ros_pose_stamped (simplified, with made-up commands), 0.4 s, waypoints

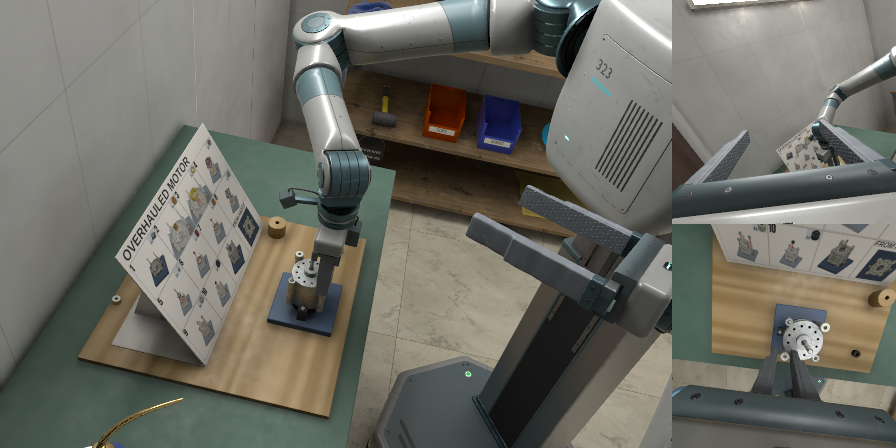R 502 -117 947, 0 0 -100, -52 -85 0, 23. L 460 189 1391, 48 -87 -7, -85 -45 -27, 128. Base. Camera 840 540 1783, -34 -65 -68, -93 35 13
right_pose: {position: {x: 0.5023, y: -0.1167, z: 0.9472}, orientation: {x: -0.963, y: 0.271, z: -0.002, w: 0.000}}
right_gripper: {position: 0.0231}
left_pose: {position: {x: 0.4602, y: 0.1893, z: 1.3909}, orientation: {x: 0.574, y: -0.453, z: 0.628, w: 0.264}}
left_gripper: {position: 0.1280}
base: {forward: 0.0000, left: 0.0000, turn_left: 0.000}

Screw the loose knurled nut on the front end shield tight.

right_pose: {position: {x: 0.5020, y: -0.1169, z: 0.9474}, orientation: {x: -0.963, y: -0.268, z: -0.002, w: 0.001}}
left_pose: {position: {x: 0.4601, y: 0.1892, z: 1.3910}, orientation: {x: 0.574, y: -0.454, z: 0.628, w: 0.264}}
base: {forward: -0.0001, left: 0.0001, turn_left: 0.000}
